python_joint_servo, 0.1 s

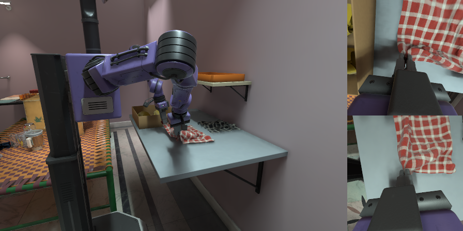R joints 117 58 42 132 -82 -38 -16, 388 -112 877, 13 49 -86, 99 -1 15, 2. L joints 119 30 48 128 -81 -65 113, 396 100 874, 21 0 -98, 0 -100 0, 10. Torso joints 740. Base. Camera 57 -903 1191, 36 90 -26, 93 -37 -1
right.servo_j([2.034, 1.016, 0.741, 2.309, -1.427, -0.655, -0.272])
right.gripper.move(0.002)
left.servo_j([2.085, 0.529, 0.841, 2.242, -1.419, -1.130, 1.977])
left.gripper.move(0.010)
torso.move(0.740)
base.move(0.000, 0.000, 0.000)

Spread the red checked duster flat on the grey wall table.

right.servo_j([1.970, 1.039, 0.703, 2.332, -1.434, -0.614, -0.312])
left.servo_j([2.025, 0.515, 0.825, 2.275, -1.443, -1.118, 2.020])
left.gripper.move(0.001)
